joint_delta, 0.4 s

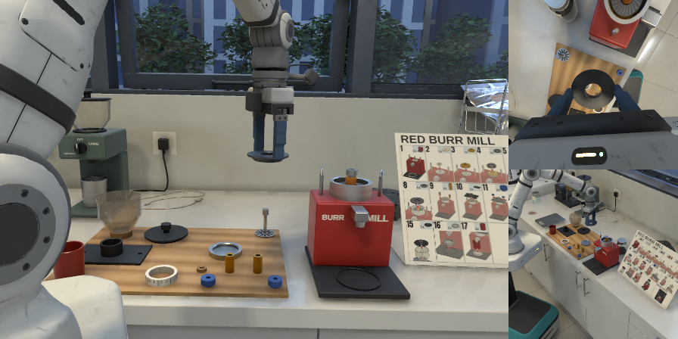R joints -41 24 96 0 60 39, 468 352 1042, 0 1 -100, 2 -100 -1, 77. Torso joints 496. Base. Camera 154 -308 1158, 39 90 -21, 92 -39 2

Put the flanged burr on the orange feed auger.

R585561388495551412486 B500500500
